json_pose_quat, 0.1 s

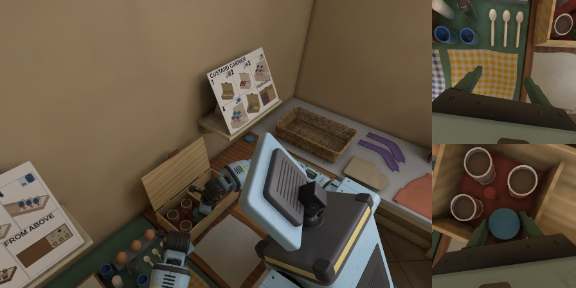R 584 65 61, 32 21 -93, 57 -82 1, 66. L 446 316 149, 21 -4 -98, -18 -98 0, 91. Base. Camera 15 581 1141, 51 -57 -65, -75 -67 0
{"right": {"position": [0.584, 0.065, 0.061], "rotation": [0.052, -0.936, -0.294, -0.185], "gripper": 0.066}, "left": {"position": [0.446, 0.316, 0.149], "rotation": [0.011, 0.990, -0.087, 0.109], "gripper": 0.091}, "base": [0.000, 0.000, 0.000]}

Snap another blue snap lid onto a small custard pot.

{"right": {"position": [0.584, 0.065, 0.067], "rotation": [0.052, -0.936, -0.294, -0.186]}}
